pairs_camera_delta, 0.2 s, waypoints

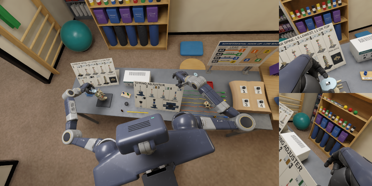R 269 -91 1056, -17 32 93, -33 -91 26, 30, tips 15 16 125, 15 78 126, 7 43 74, -10 40 66, -22 39 59. L -398 -23 1212, 50 34 80, 3 92 -40, 17, tips 15 -22 124, 15 -65 125, 7 -43 67, -10 -41 60, -22 -40 55. Base. Camera 1305, -14 -39 -91

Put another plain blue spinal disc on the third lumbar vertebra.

R: position x=+0 y=+0 z=+0 grip=+1 thumb thumb_x=+0 thumb_y=+0 thumb_z=+0 middle middle_x=+0 middle_y=+0 middle_z=+0 ring ring_x=+0 ring_y=+0 ring_z=+0 little little_x=+0 little_y=+0 little_z=+0 | L: position x=+2 y=+5 z=+10 rotation rx=+0.0 ry=+0.0 rz=-0.1 grip=-15 thumb thumb_x=+0 thumb_y=-5 thumb_z=-1 index index_x=+0 index_y=+5 index_z=-1 middle middle_x=+0 middle_y=+0 middle_z=+0 ring ring_x=+0 ring_y=+0 ring_z=-1 little little_x=+0 little_y=+0 little_z=+0 | base forward=+0 left=+0 turn_left=+0.0
